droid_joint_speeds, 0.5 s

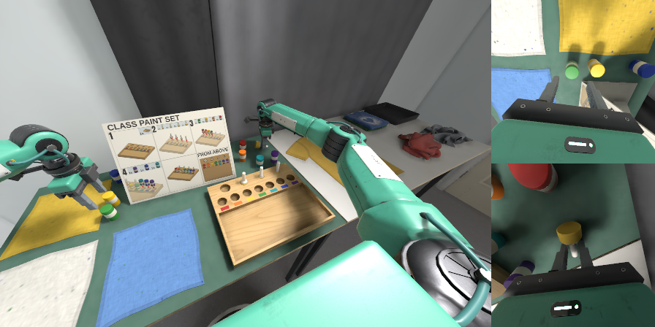R joints 80 37 -79 51 -100 88 -57, 768 -408 19, 1 -1 -100, 94 -34 1, 22. L joints 95 50 -93 100 -87 90 130, 604 274 111, 1 -1 -100, 99 -17 1, 56. Torso joints 573. Base. Camera 134 -33 532, 69 -29 -66, -39 -92 0

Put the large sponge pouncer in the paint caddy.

[-0.20, 0.19, 0.33, 0.06, 0.43, -0.25, -0.24, 0.80, 0.00, 0.00, 0.00, 0.00, 0.00, 0.00, 0.00, 0.49, 0.000, 0.000, 0.000, 0.000]
